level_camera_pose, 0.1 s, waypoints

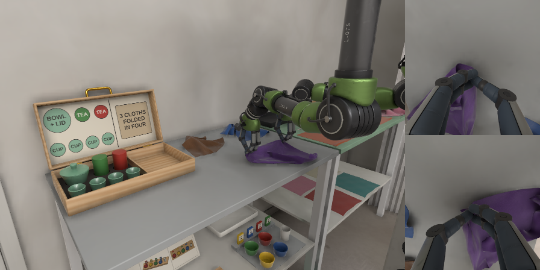R 363 393 1089, 0 100 0, 59 0 -81, 0, tips 0 -8 144, 12 2 145, -12 4 146. L 180 393 956, 0 100 0, -61 0 79, 0, tips 0 5 144, 12 1 145, -12 -4 146. Base. Camera 1290, 0 32 95, 100 1 0
R591598522500600500559500419000t500500500i500500500m500500500 L545598489500600500439500579000t500500500i500500500m500500500 B500500500

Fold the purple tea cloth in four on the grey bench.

R588590526502600498558498419000t500521488i500485491m500482491 L543590493t500480488i500515491m500517491
